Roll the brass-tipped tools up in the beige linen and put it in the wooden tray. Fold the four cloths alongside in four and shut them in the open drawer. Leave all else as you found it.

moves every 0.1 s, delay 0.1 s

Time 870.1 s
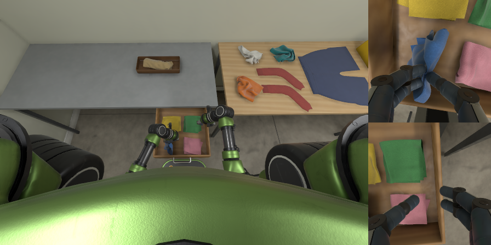C568 R537709331504599511600496501031t500475646i512524647m488524646e556649239 L479721306494600499600506505002t500503645i512486646m488484646e437647226 E500569

L491475499500501502500
L491475499
L492475499500500502500
L492475499500500502500
L492475500500500502500
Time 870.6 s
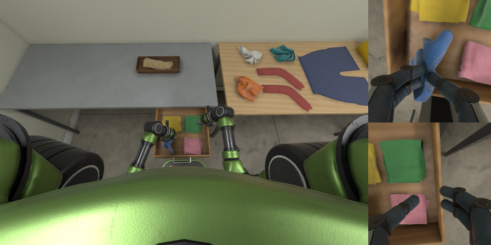C568 R537709331504599511600496501031t500475646i512524647m488524646e556649239 L475712306492600499600508504002t500503645i512486646m488484646e437646224 E500569

L492475500500501502500
L492475499500501502500
L490476499500501502500
L488477499499500503500
L485480499499500503500
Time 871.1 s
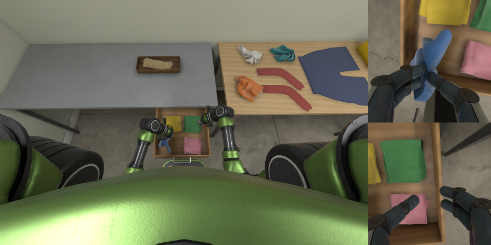C568 R537709331504599511600496501031t500475646i512524647m488524646e556649239 L472702306489599500599511503002t500503645i512486646m488484646e438646223 E500569

L482483499500501504500
L479489499500501504500
L476493499500500505500
L475496499500500504500
L474498499500500504500
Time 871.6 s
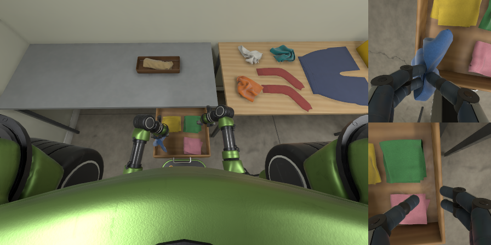C568 R537709331504599511600496501031t500475646i512524647m488524646e556649239 L464695306484599499599516502002t500503645i512486646m488483646e440646222 E500569

L474499499500500504500
L474499499500500504500
L474498499500500504500
L474498499500500504500
L474499499
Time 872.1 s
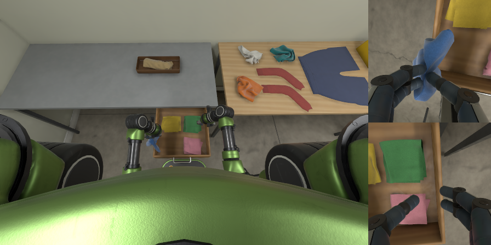C568 R537709331504599511600496501031t500475646i512524647m488524646e556649239 L452695306479598499598521502002t500503645i512486646m488483646e445645220 E500569

L475499499500500503500
L476499499500500503500
L479499499
L484499499500500502500
L489500499
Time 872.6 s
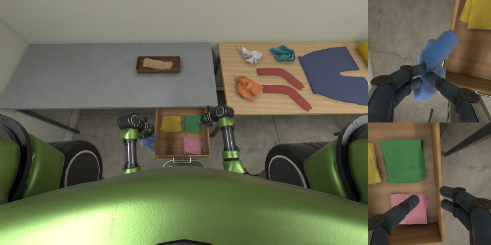C568 R537709331504599511600496501031t500475646i512524647m488524646e556649239 L442694306476597499597524502002t500503645i512486646m488483646e448645221 E500569

hold
L497500499500500501500
hold
hold
hold
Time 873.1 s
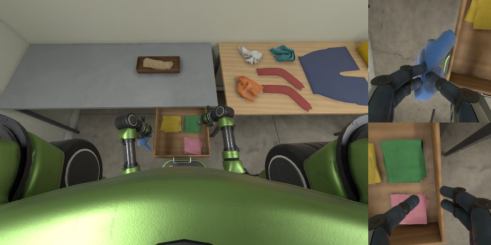C568 R537709331504599511600496501031t500475646i512524647m488524646e556649239 L439694306474597499597526502002t500503645i512486646m488483646e449646221 E500569

hold
hold
hold
hold
hold
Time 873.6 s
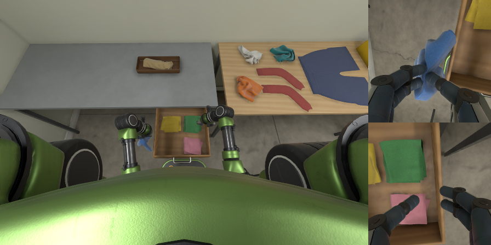C568 R537709331504599511600496501031t500475646i512524647m488524646e556649239 L439694306474597499597526502002t500503645i512486646m488483646e449646221 E500569

hold
hold
hold
hold
hold
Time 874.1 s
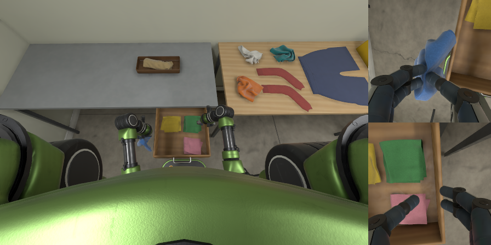C568 R537709331504599511600496501031t500475646i512524647m488524646e556649239 L439694306474597499597526502002t500503645i512486646m488483646e449646221 E500569

hold
hold
hold
hold
hold
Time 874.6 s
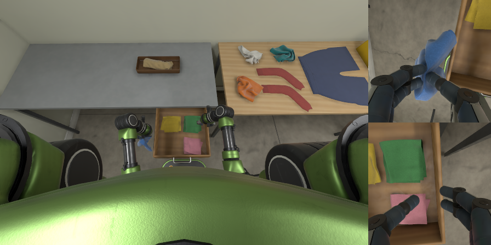C568 R537709331504599511600496501031t500475646i512524647m488524646e556649239 L439694306474597499597526502002t500503645i512486646m488483646e449646221 E500569

hold
hold
hold
hold
hold
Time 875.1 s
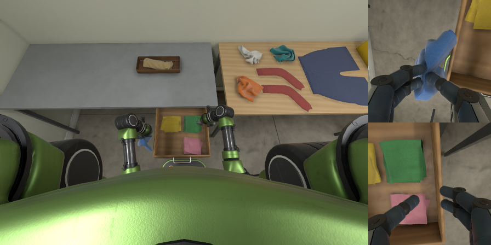C568 R537709331504599511600496501031t500475646i512524647m488524646e556649239 L439694306474597499597526502002t500503645i512486646m488483646e449646221 E500569

L499501500
L498503500
L496507500
L494512500500500501500
L493516501
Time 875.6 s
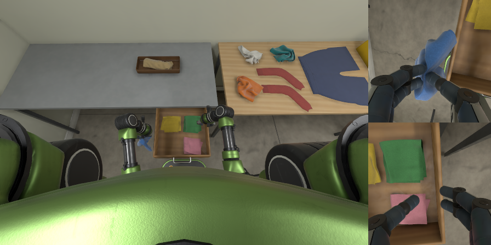C568 R537709331504599511600496501031t500475646i512524647m488524646e556649239 L439696306474597499597526502002t500503645i512486646m488483646e450646222 E500569

L493519501
L495521501500500501500
L496522501
L499523500500500502500
L502523500
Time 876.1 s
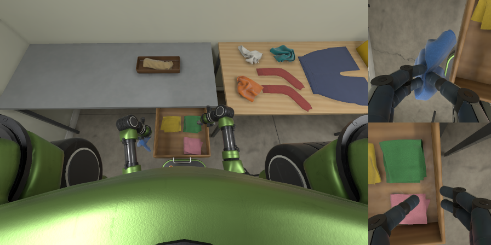C568 R537709331504599511600496501031t500475646i512524647m488524646e556649239 L436704307473596499596527502002t500503645i512486646m488483646e450646222 E500569

L505522499500501502500
L508521499500501502500
L511519499500500503500
L514518499500500503500
L518515500501500504500
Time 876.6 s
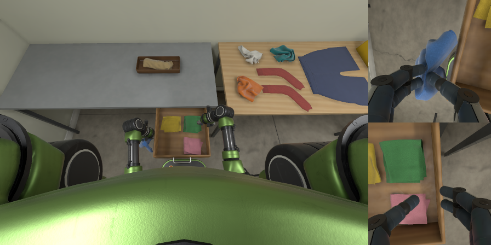C568 R537709331504599511600496501031t500475646i512524647m488524646e556649239 L438713307470595499595530502002t500503645i512486646m488483646e448646222 E500569

L520512499501500504500
L522510499
L522508499500500503500
L522508500500500503500
L522508500500500503500
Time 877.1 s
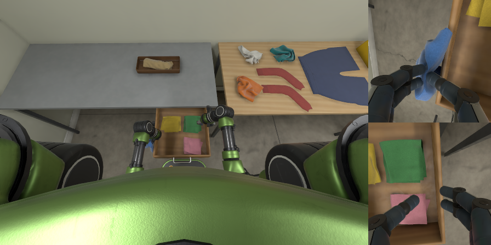C568 R537709331504599511600496501031t500475646i512524647m488524646e556649239 L446718307465594499594535502002t500503645i512486646m488483646e443646223 E500569

L522508500500500503500
L523508499500500503500
L522509499500500504500
L522509499500500504500
L522509499500500504500
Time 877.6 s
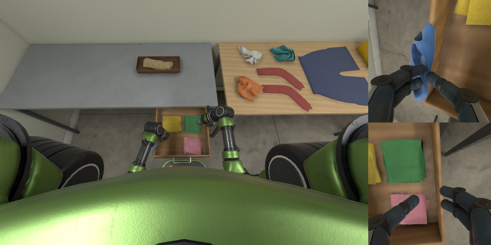C568 R537709331504599511600496501031t500475646i512524647m488524646e556649239 L456722307460591499591540502002t500503645i512485646m488483646e438647226 E500569

L523509499500500503500
L522510499500500503500
L522510500500500503500
L521511500500500504500
L520512500500500504500
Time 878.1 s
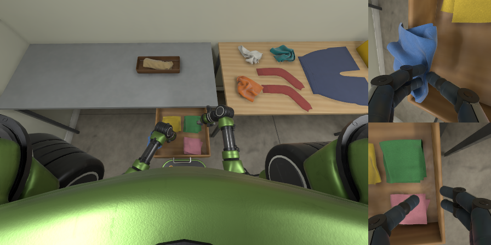C568 R537709331504599511600496501031t500475646i512524647m488524646e556649239 L465726307454589498589546502002t500503645i512485646m488483646e437648233 E500569

L520513499500500504500
L519514499500500504500
L519514499500500504500
L518515499500500504500
L518515499500500504500
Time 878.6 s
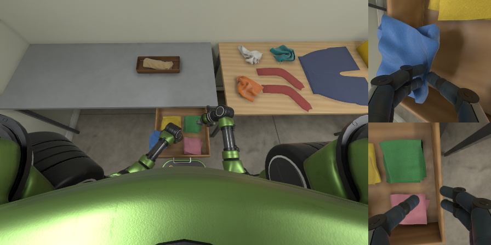C568 R537709331504599511600496501031t500475646i512524647m488524646e556649239 L473732307448586498586552502002t500503645i512485646m488483646e439649241 E500569

L518515500500500504500
L518516499500500504500
L518516499500500504500
L517516499500500504500
L517516499500500504500
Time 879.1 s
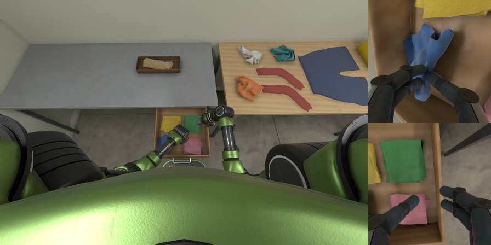C568 R537709331504599511600496501031t500475646i512524647m488524646e556649239 L481739307442582498582558502002t500503645i512485646m488483646e446650250 E500569

L517516500500500504500
L517516500500500504500
L515515500500500504500
L513513499500500503500
L510510499500500503500
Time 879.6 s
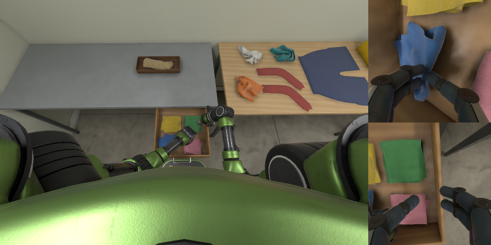C568 R537709331504599511600496501031t500475646i512524647m488524646e556649239 L487745307438578498578562502002t500503645i512485646m488483646e453649257 E500569

L507506499
L504503499
hold
hold
hold
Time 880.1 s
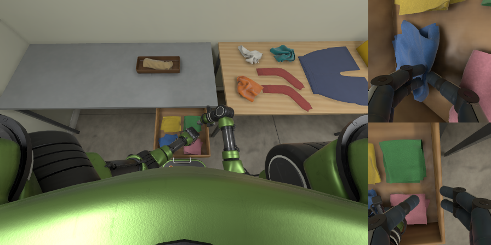C568 R537709331504599511600496501031t500475646i512524647m488524646e556649239 L490748307435576498576565501002t500503645i512485646m488483646e457649260 E500569

L501499499
L501497499t500501499i500502499m500502499
L502496499t500514501i500495500m500496500
L503496500t500522501i500490501m500492501
L503496500t500520501i500489501
L503496500
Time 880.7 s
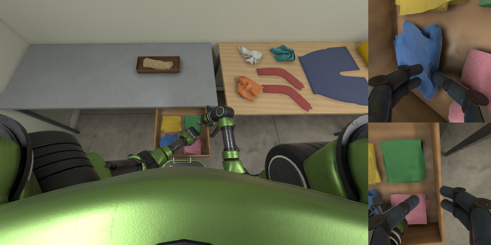C568 R537709331504599511600496501031t500475646i512524647m488524646e556649239 L491747307436576498576564502022t500518646i512480646m488479647e457649260 E500569

L503496499i500497500
L502496499m500499500
L502497499
hold
hold
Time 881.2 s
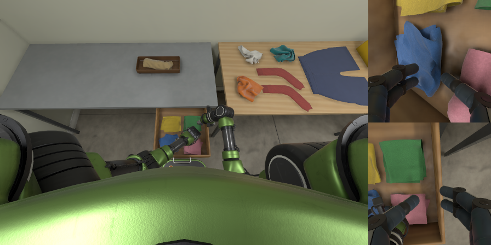C568 R537709331504599511600496501031t500475646i512524647m488524646e556649239 L492746307436576498576565501034t500526646i512475646m488475647e457649260 E500569

hold
L502498500
L504495500
L509491500
L513486499
L514479500500500499500
